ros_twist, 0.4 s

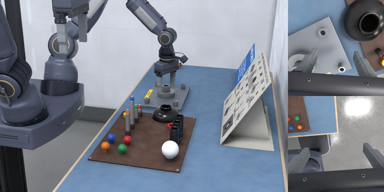R 366 -375 1229, 0 0 -100, 0 -100 0, 110. L 476 322 866, 0 1 -100, -49 -87 -1, 72. Base. Camera 774 -1291 1482, -22 90 -37, 97 24 1

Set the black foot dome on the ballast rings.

right_twist: {linear: {x: 0.000, y: -0.001, z: 0.000}, angular: {x: 0.00, y: 0.00, z: 0.00}}
right_gripper: {position: 0.110}
left_twist: {linear: {x: 0.034, y: -0.183, z: -0.024}, angular: {x: 0.00, y: 0.00, z: 0.00}}
left_gripper: {position: 0.072}
cmd_vel: {linear: {x: 0.000, y: 0.000}, angular: {z: 0.000}}
